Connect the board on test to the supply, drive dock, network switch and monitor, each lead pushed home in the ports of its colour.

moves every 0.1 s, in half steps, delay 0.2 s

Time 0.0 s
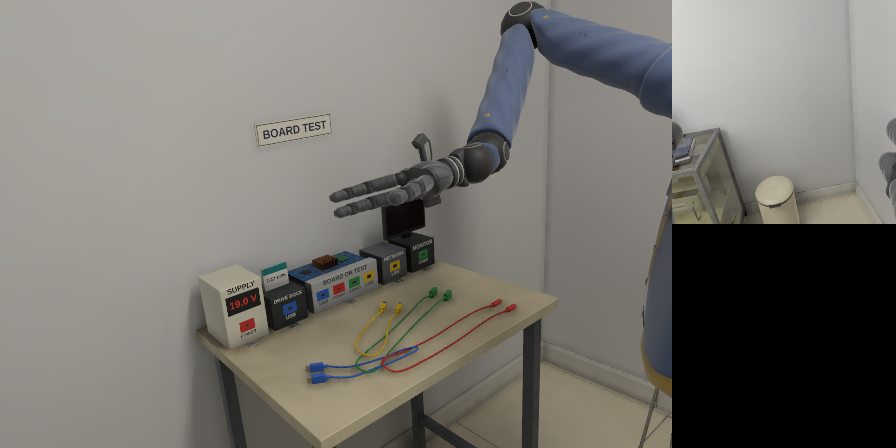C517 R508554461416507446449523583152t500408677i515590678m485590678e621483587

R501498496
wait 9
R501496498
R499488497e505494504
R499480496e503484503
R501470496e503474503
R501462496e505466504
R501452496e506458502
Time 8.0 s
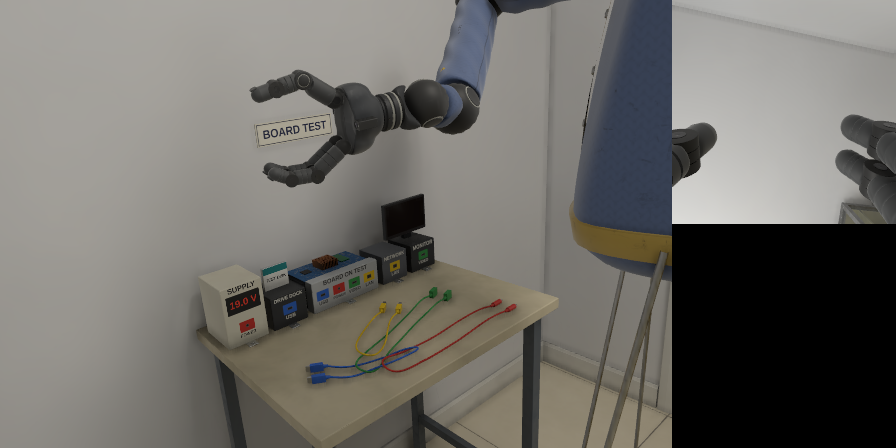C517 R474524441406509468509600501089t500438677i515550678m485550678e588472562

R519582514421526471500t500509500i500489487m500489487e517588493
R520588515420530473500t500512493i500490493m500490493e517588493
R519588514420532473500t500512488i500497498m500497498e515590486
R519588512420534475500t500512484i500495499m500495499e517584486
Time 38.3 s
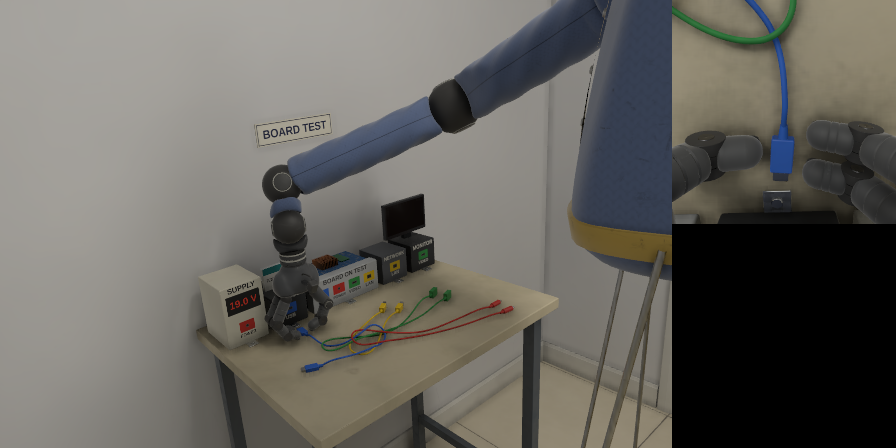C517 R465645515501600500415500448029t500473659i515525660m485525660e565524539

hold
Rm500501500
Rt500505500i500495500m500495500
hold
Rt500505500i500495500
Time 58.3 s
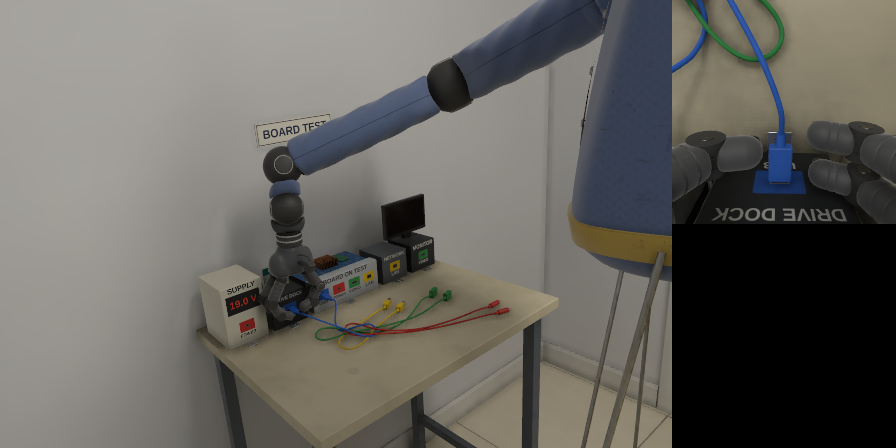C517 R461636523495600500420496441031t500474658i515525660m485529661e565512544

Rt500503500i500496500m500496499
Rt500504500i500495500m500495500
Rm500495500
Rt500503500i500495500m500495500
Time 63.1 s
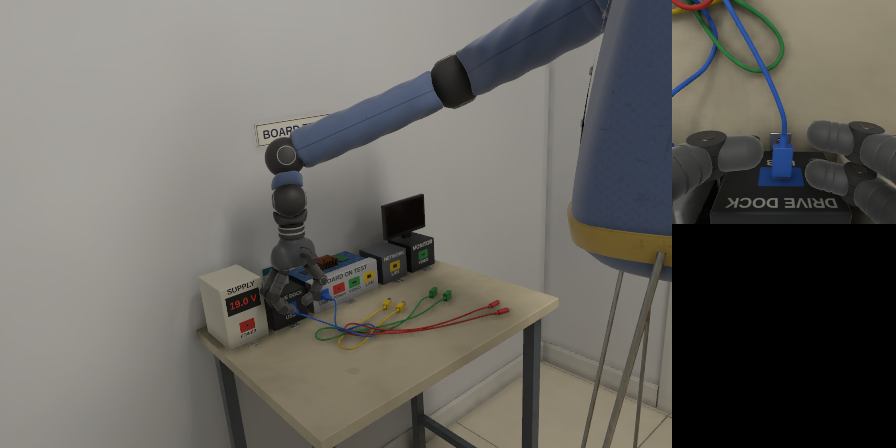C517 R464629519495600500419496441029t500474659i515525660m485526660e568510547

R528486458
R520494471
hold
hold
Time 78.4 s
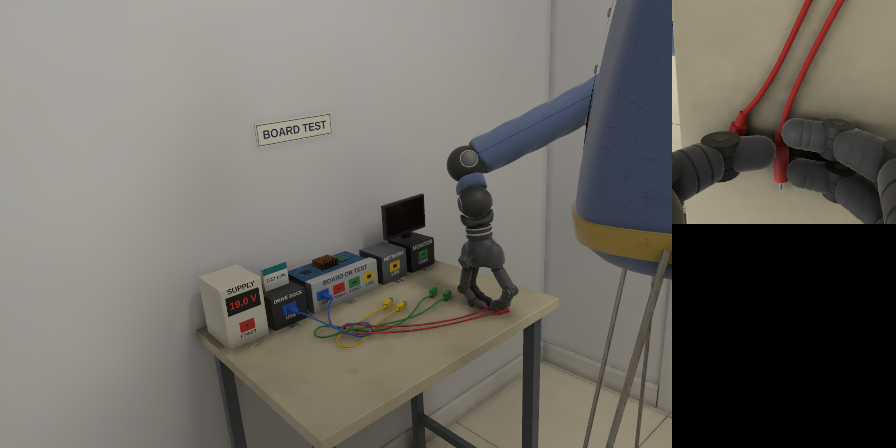C517 R579645527509599489438514577005t500483659i515507661m485513660e670519552

hold
hold
R497488497500498500500
R492476493
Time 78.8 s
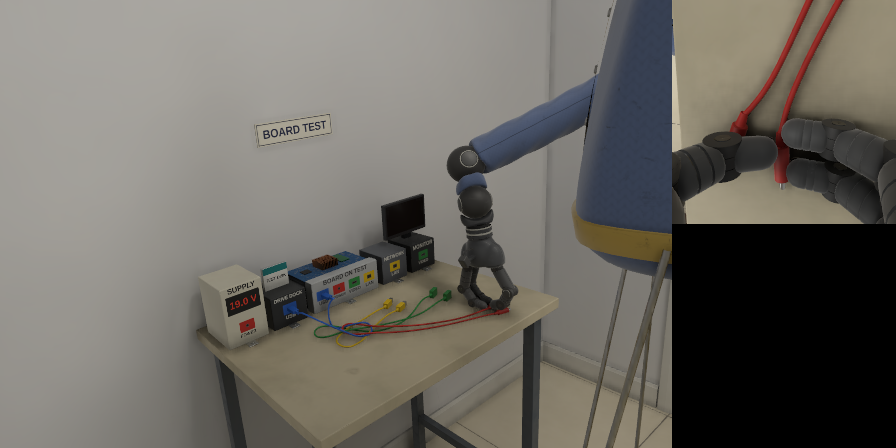C517 R579645527509599489438514577004t500484659i515508660m485513660e670519552

R481466486501494503500
R469464478500488506500
R448466467500478508500
R428468456500470513500
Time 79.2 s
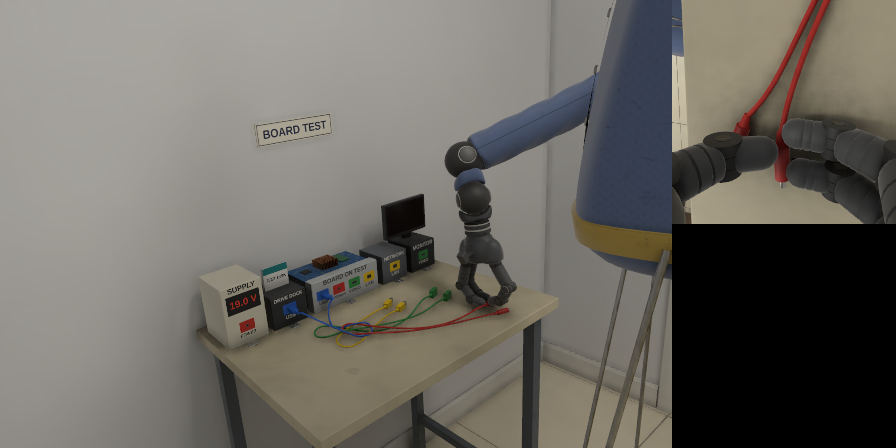C517 R576640526508599490435513575004t500484659i515508660m485513660e668518553

R409476450502462515500
R395484446500458519500
R386488449502452521500e437530501
R379486458501446523500
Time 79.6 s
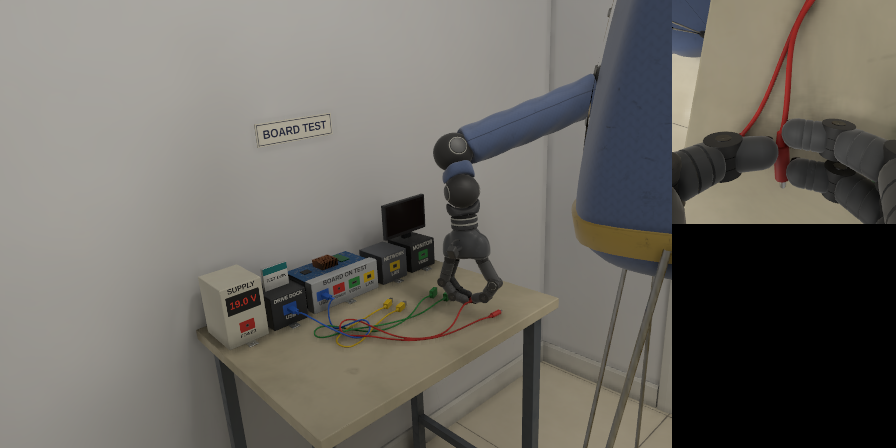C517 R560635517500600491418506557004t500484659i515508660m485513660e658524553

R376476475502442526500
R378466495502438528500
R386462521501438530500
R394464544499440529500
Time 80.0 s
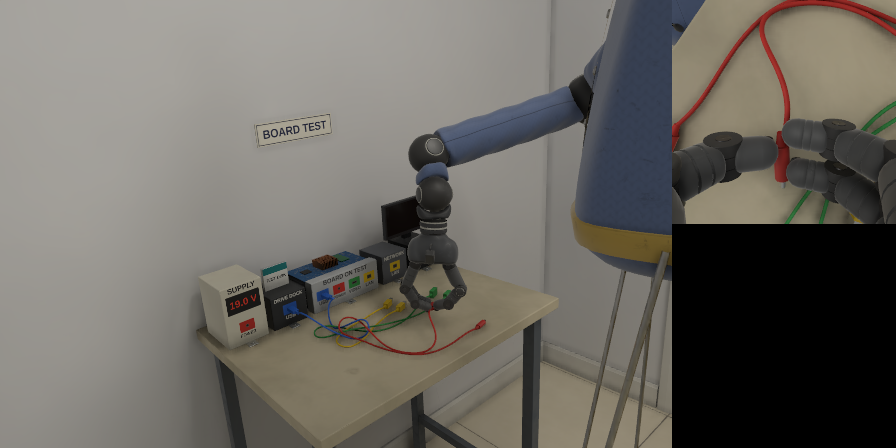C517 R534632510487599489403490521004t500484659i515508660m485513660e644528553

R405472562500442527500e478482510
R415484576500444525500
R429500580501452523500
R440516578502460521500
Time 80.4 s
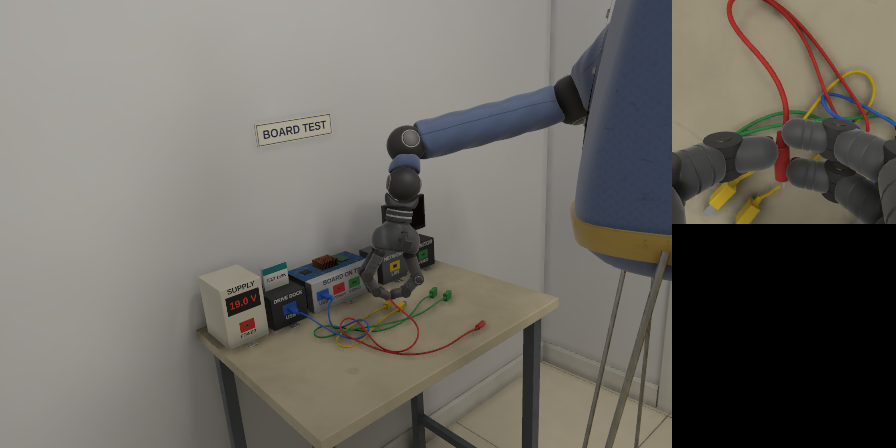C517 R512626520475595481407471478004t500484659i515508660m485513660e637526555

R452526567503468518500
R464532556502476513500
R472532542501486509500
R480528531501492504500
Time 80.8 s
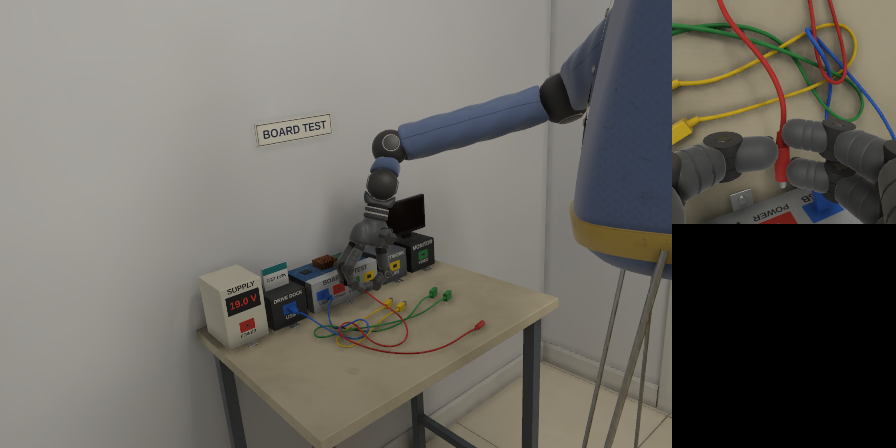C517 R499630534469591473421460453004t500484659i515508660m485513660e630527555

R489516515
R497504503
hold
R503496499502500501500
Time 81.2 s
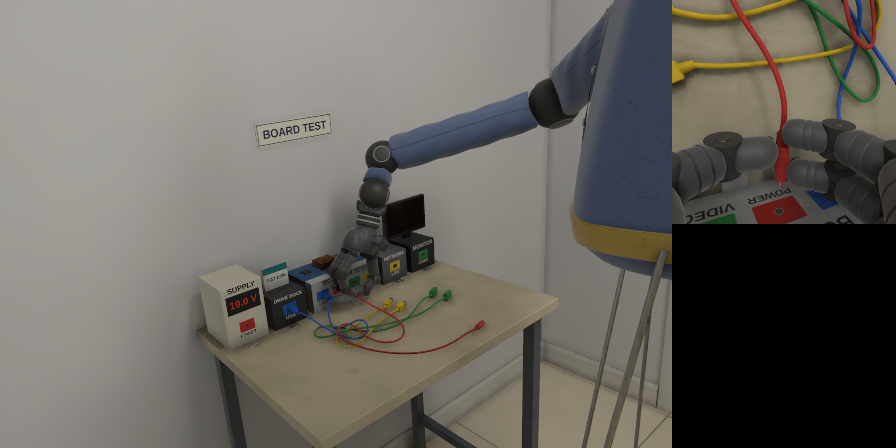C517 R495635540469590471425458449004t500484659i515508660m485513660e627528554

hold
hold
R496496507
R491494516502500501500
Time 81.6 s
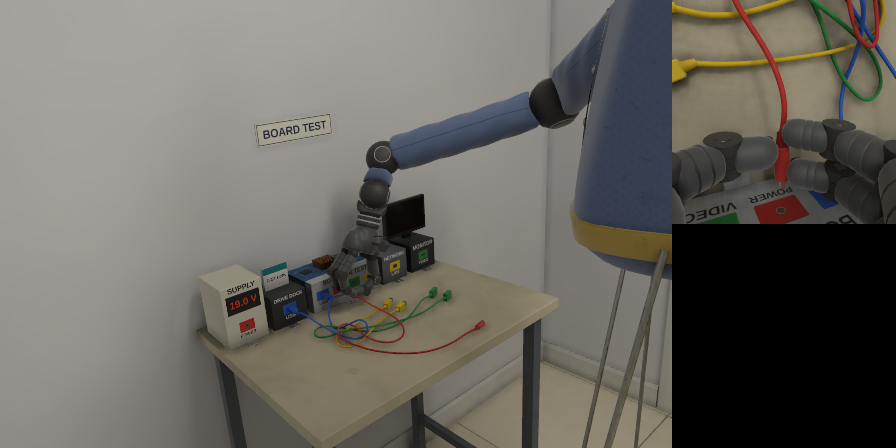C517 R495635541468591472425458448004t500484659i515508660m485513660e627528554

R488494517
R490496512
R493496508
R496496505
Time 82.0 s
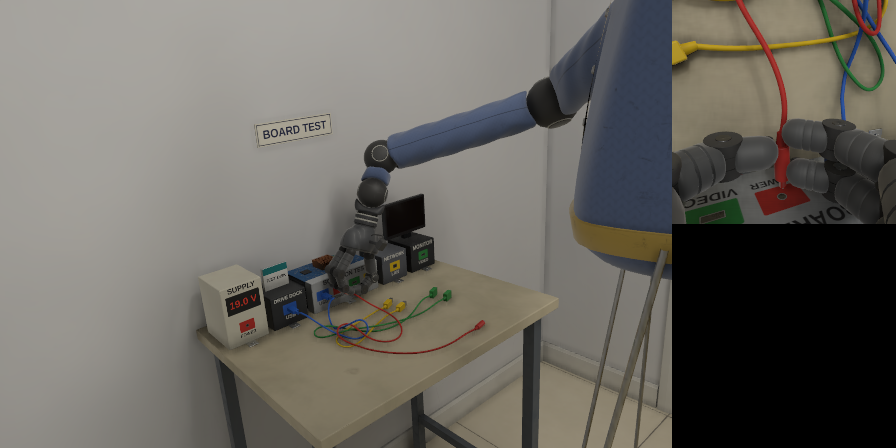C517 R493635544468591472426458448004t500484659i515508660m485513660e625528554

R495496503
R494498505
R494498506t500504498i500496498
R494498506m500497499
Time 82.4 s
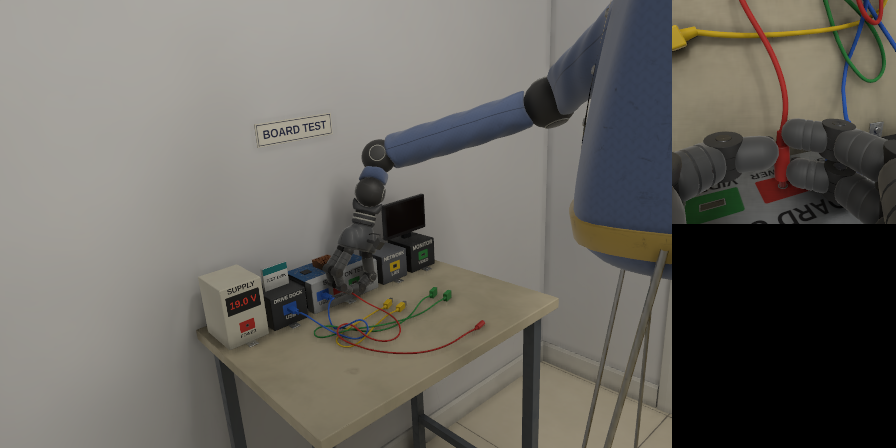C517 R492634545468591472425458448003t500484659i515508660m485513660e624528554

R494496505t500505497m500496498
Ri500495497
Rt500506497i500494497m500496498
hold
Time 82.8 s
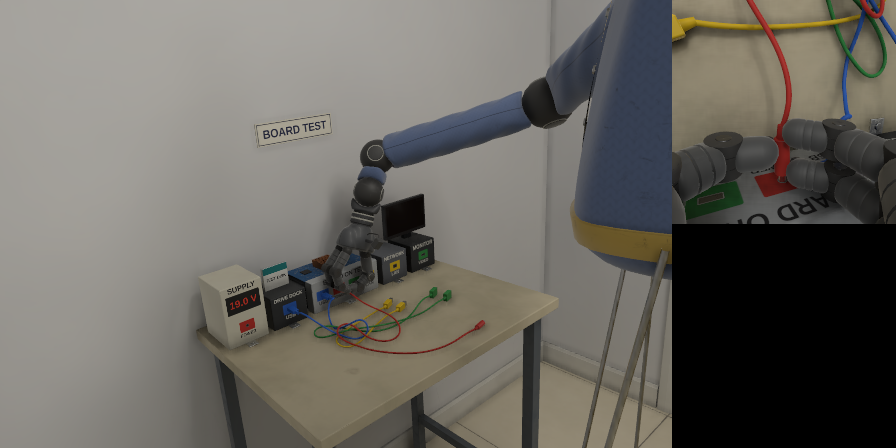C517 R492635546468591472426458448003t500484659i515508661m485513660e623528554

R497496501500498500500
R496496505505488504500t500507496i500493496m500494497
R495498509508480507500e487488507
R493496508505484504500
R493496508t500509495i500491495
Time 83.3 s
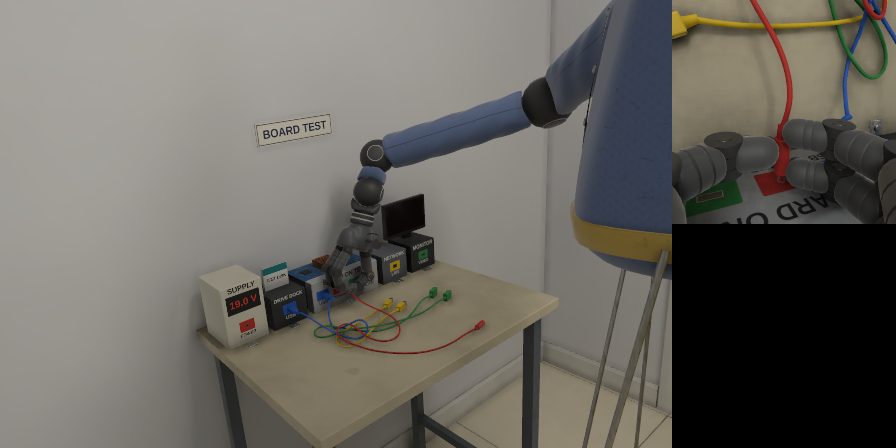C517 R491635547468591473430458443003t500485659i515508661m485512660e622527555

R491496510
R490494512
Rt500510494i500490494m500493497
hold
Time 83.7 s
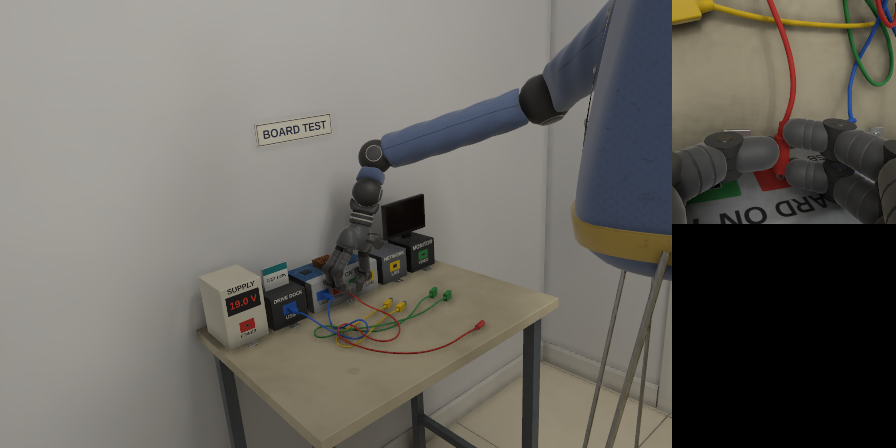C517 R491635547469591472433458438003t500485659i515509662m485512659e621526555

R494494506
R497494501t500511493i500489493m500492496
hold
hold
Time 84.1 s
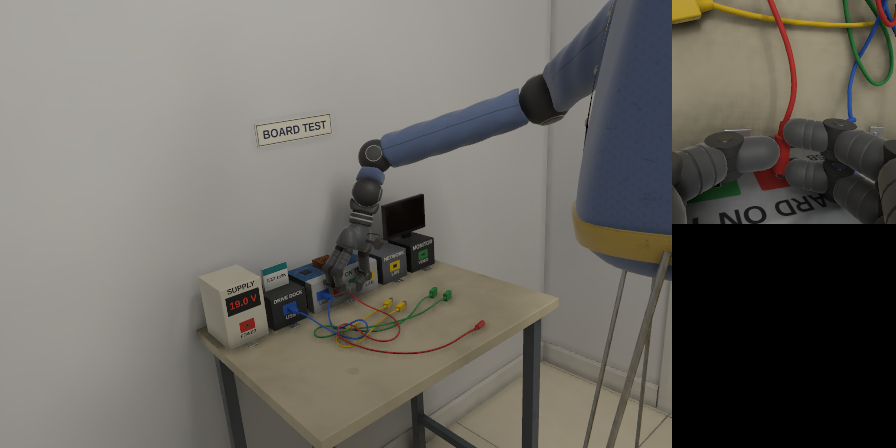C517 R491635547469591472433458439003t500485659i515509662m485512660e621526555

R498494499t500509495i500491495m500493497
Rt500503498i500497498m500498499
Rt500499500i500501500m500501500
Rt500498500i500502500m500502500
R498496499t500496500i500504500m500504500
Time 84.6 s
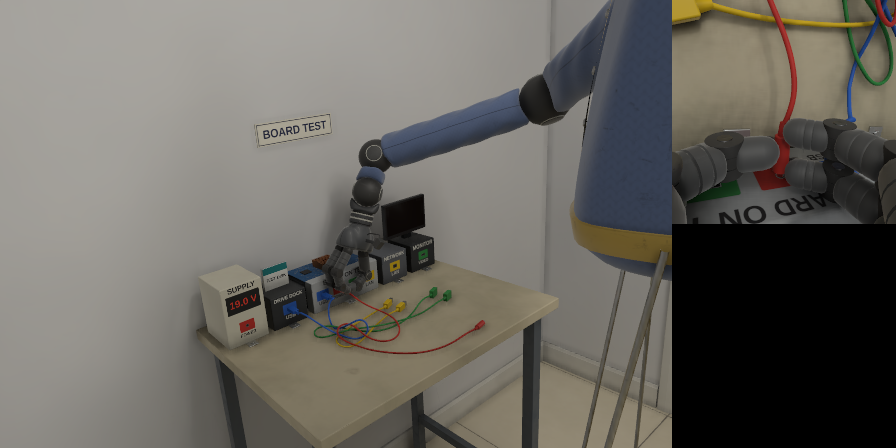C517 R491635547469591472433458439003t500485659i515509662m485512660e622526555

Rt500495500i500505500m500505500
Rt500489500i500517499m500514500
Rt500493500i500518498m500515501
Ri500510499m500514501
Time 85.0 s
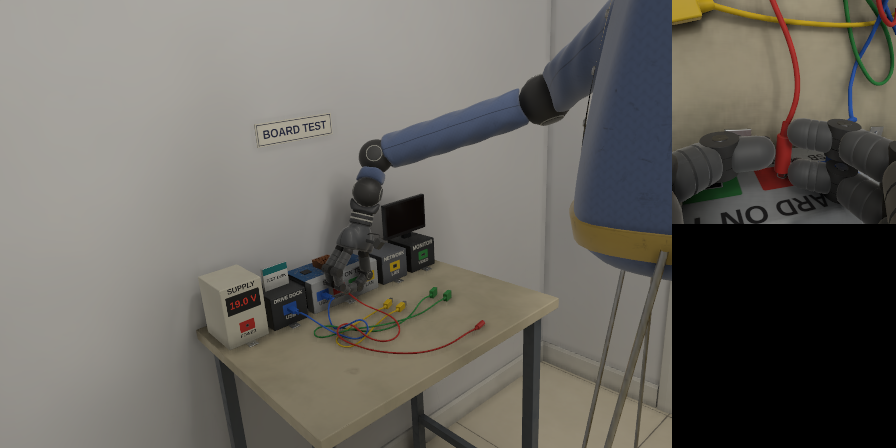C517 R491635547469591472433458439012t500480659i515514662m485516659e622526555

Ri500501499m500509500
R501492496
R508484496i500498500m500502500
R513476493m500499500
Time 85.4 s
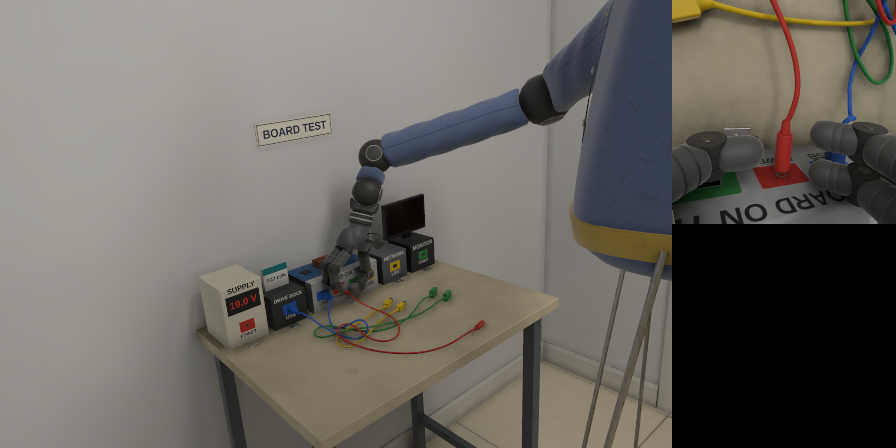C517 R491635547468591472433458439032t500474659i515526660m485531660e622526555

R518468489m500494500
R521464481m500493500
R524464470
R524468457m500497500
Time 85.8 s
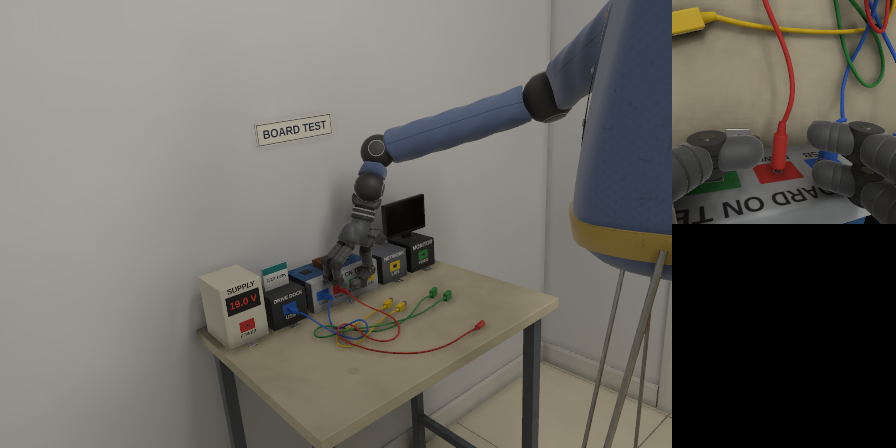C517 R494630546468591473433458439030t500474659i515525660m485529660e626523556

R525478453
R520490458
R510496476
hold
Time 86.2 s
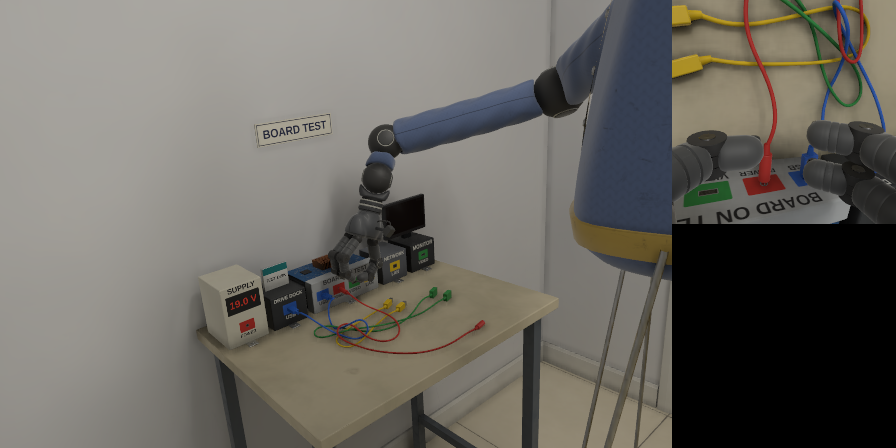C517 R499625538468591473433458439028t500474659i515525660m485525660e632523557

hold
hold
R506490489491518501500t500497500i500502500m500502500
R512484483485536502500
